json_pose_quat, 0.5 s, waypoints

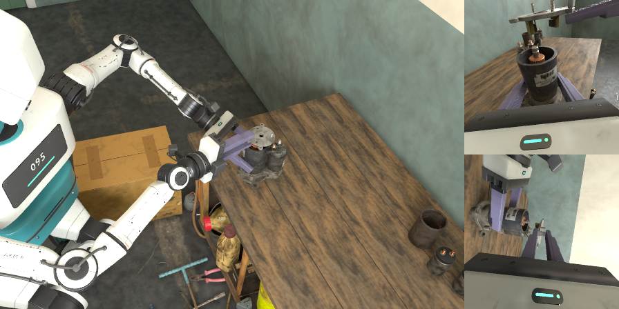R 542 351 241, 44 89 -15, 11 11 99, 21. L 559 409 104, 91 -16 -38, -18 -98 0, 75. Camera 771 -490 1141, -20 64 -74, 93 36 5
{"right": {"position": [0.542, 0.351, 0.241], "rotation": [0.132, 0.191, 0.735, 0.638], "gripper": 0.021}, "left": {"position": [0.559, 0.409, 0.104], "rotation": [0.049, 0.827, -0.074, 0.555], "gripper": 0.075}}

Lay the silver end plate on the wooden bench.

{"right": {"position": [0.607, 0.273, 0.203], "rotation": [0.176, 0.240, 0.720, 0.627], "gripper": 0.009}, "left": {"position": [0.559, 0.409, 0.102], "rotation": [0.048, 0.827, -0.075, 0.555], "gripper": 0.063}}
